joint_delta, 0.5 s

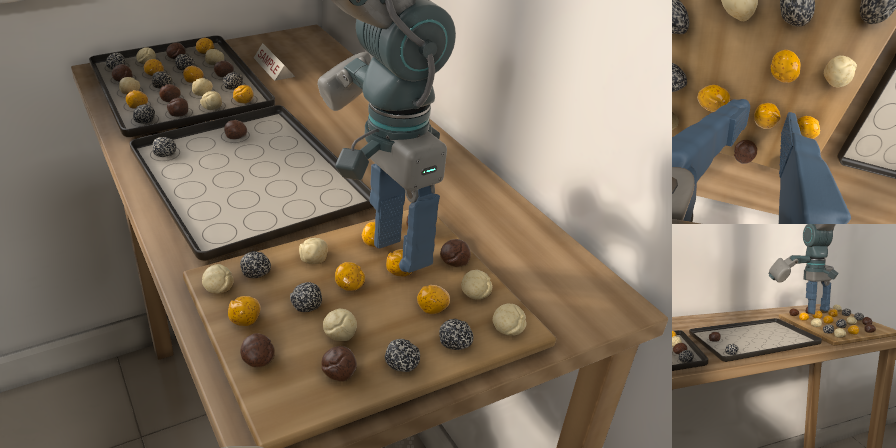R joints 1 66 74 0 40 -5, 689 -7 45, -1 0 -100, -8 100 0, 43. Torso joints 267. Camera 353 -584 555, 34 73 -59, 91 -42 0

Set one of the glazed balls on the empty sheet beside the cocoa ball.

R502518489500494498479
